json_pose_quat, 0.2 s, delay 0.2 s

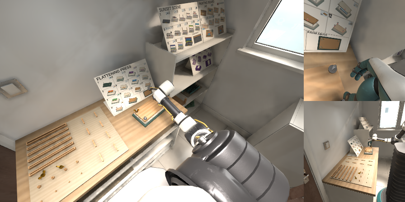R 483 -523 75, 0 0 -100, 70 -71 0, 38, tips 20 19 125, 24 72 126, 6 72 125, -10 40 66, -22 39 59. Base. Head -40 46. Camera 55 -56 707, 53 -44 -72, -64 -77 0
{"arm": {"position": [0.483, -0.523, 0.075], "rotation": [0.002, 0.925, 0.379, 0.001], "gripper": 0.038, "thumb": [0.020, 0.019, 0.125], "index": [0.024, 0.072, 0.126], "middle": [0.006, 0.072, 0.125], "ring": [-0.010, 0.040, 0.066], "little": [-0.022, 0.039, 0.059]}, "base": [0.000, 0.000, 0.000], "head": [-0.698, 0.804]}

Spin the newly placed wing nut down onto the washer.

{"arm": {"position": [0.451, -0.519, 0.074], "rotation": [0.003, 0.925, 0.379, 0.000], "gripper": 0.031, "thumb": [0.014, 0.026, 0.124], "index": [0.024, 0.073, 0.126], "middle": [0.006, 0.073, 0.126], "ring": [-0.010, 0.041, 0.066], "little": [-0.021, 0.039, 0.059]}}
